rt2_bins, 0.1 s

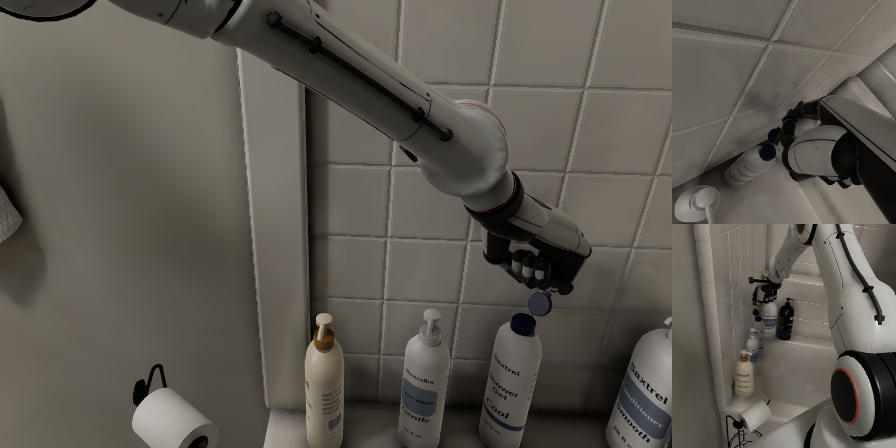R 809 -263 327, -1 1 -100, 97 -25 -1, 0, tips 47 111 134, 41 156 172, 8 57 91, -14 53 84, -31 53 77. Camera 200 -602 857, 56 64 -53, 75 -66 0

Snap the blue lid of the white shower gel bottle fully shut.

0 130 128 120 128 128 128 255 128 128 128 128 128 128 128 128 128 128 128 128 128 128 128
